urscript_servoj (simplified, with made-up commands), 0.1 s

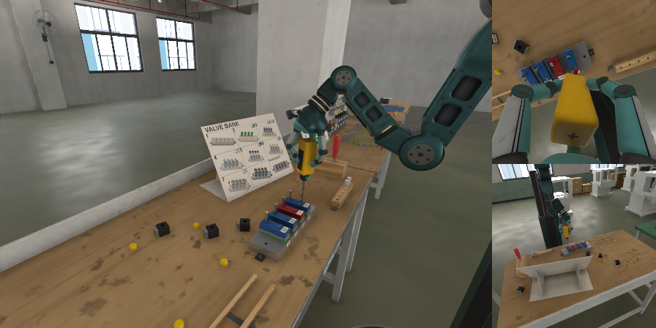R joints 1 8 126 22 -98 153, 439 33 219, 3 -2 -100, -81 -58 -2, 42, tips 0 -28 151, 27 15 152, -25 14 152. Torso joints 841. Base. Camera 223 733 493, 49 -79 -38, -85 -53 1
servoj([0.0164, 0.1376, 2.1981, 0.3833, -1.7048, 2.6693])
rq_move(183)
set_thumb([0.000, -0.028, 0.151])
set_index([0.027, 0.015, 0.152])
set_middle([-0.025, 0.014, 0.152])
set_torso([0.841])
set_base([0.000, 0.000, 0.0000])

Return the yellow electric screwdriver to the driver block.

servoj([0.0194, 0.1486, 2.2209, 0.3914, -1.7331, 2.6741])
rq_move(209)
set_thumb([0.000, -0.005, 0.141])
set_index([-0.003, -0.002, 0.136])
set_middle([0.002, -0.001, 0.137])
set_base([0.000, 0.000, 0.0001])
